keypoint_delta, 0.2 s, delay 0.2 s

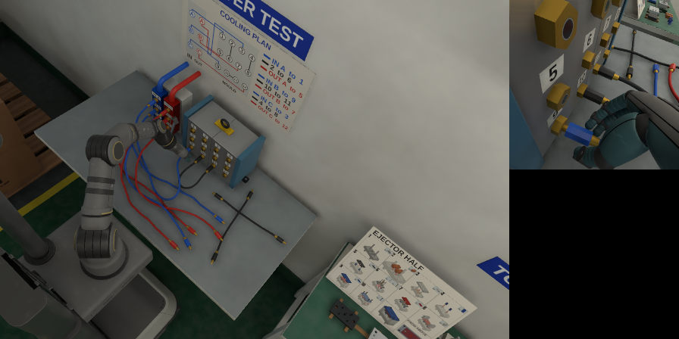R -38 1333 862, 14 87 47, 73 23 -64, 24, tips 13 21 105, 18 58 105, 3 58 105. Base. Camera 1392, 17 84 51, 98 -19 0

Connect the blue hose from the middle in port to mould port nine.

R513494511478513476474511484t500500500i500500500m500500500 B500500500
